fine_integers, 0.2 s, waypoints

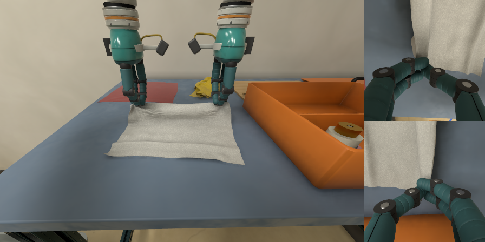R 511 -97 66, 0 -1 -100, 100 1 0, 0, tips 0 -4 145, 12 -2 144, -12 6 147. L 508 111 64, 0 1 -100, -100 -2 0, 0, tips 0 4 143, 12 -2 143, -12 -8 146. Base. Head 0 32. Camera 198 0 198, 85 0 -53, 0 -100 0
51140,-9700,6627,22039,22312,-41,0,0,-367,14527,1151,-236,14400,-1152,636,14721,50758,11052,6366,-22409,21925,72,0,0,353,14259,1151,-168,14340,-1151,-819,14570,0,0,0,-11,5598

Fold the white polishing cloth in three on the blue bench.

53203,-9709,4513,22180,22262,78,0,0,1326,13515,1151,-975,13972,-1152,-981,14003,52846,11047,4364,-22390,22043,-54,11,0,-581,13735,1151,294,14080,-1151,365,14059,-27,8,12,13,5596
